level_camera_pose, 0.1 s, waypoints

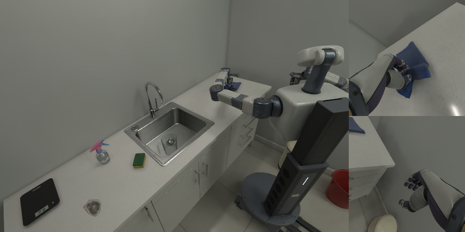R 873 712 1174, 3 99 15, 18 -15 97, 42, tips 15 18 124, 21 75 125, 4 75 125, -12 76 122, -28 77 110. L 442 784 1410, 3 100 5, -54 6 -84, 0, tips 20 -46 120, 22 -63 126, 4 -57 125, -13 -54 122, -28 -55 109. Camera 1755, -7 61 79, 99 12 0
R718678543503599515518485597042t500500500i500500500m500500500r500500500l500500500 L610696603503600505446506416000t500500500i500500500m500500500r500500500l500500500

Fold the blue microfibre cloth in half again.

R718678543503599515518485597041 L619690615516596525449529419000t501469480i498530487m500512494r500501500l500499500
